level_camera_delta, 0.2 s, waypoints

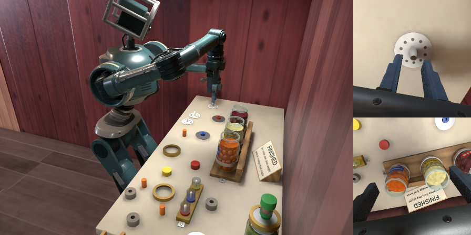R 164 426 1114, 0 100 0, 34 0 94, 110. L 262 736 1663, 0 100 1, 35 -1 94, 31. Base. Camera 791, 1 47 88, 100 -2 0

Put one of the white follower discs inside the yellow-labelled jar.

L500509502 B500500500
